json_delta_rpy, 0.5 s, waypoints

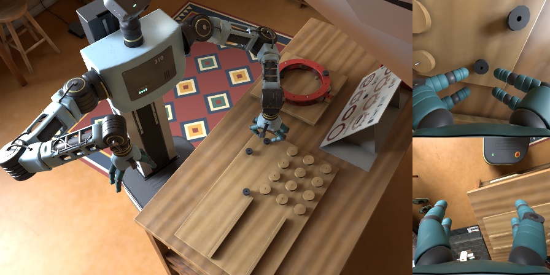R 355 -241 214, 0 0 -100, 0 100 0, 112, tips 19 -66 131, 19 66 131, -19 66 131, -19 -66 131. L 440 271 25, 1 0 -100, -89 -45 -1, 35, tips 19 25 109, 19 -26 110, -19 -26 110, -19 26 110. Base. Camera 1030 -386 1248, -49 31 -81, 62 78 -7

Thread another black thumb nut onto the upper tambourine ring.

{"right": {"position": {"x": 0.1, "y": -0.1, "z": -0.1}, "rotation": {"roll": 0.0, "pitch": -0.1, "yaw": 0.0}, "thumb": {"thumb_x": 0.0, "thumb_y": 0.1, "thumb_z": 0.0}, "ring": {"ring_x": 0.0, "ring_y": 0.1, "ring_z": 0.0}}, "left": {"position": {"x": 0.0, "y": 1.7, "z": -22.2}, "rotation": {"roll": 0.0, "pitch": 0.1, "yaw": -2.2}, "index": {"index_x": 0.0, "index_y": -0.1, "index_z": 0.1}, "middle": {"middle_x": 0.0, "middle_y": -0.3, "middle_z": -0.1}, "ring": {"ring_x": 0.0, "ring_y": -0.4, "ring_z": 0.3}}, "base": {"forward": -0.1, "left": -0.1, "turn_left": 0.0}}
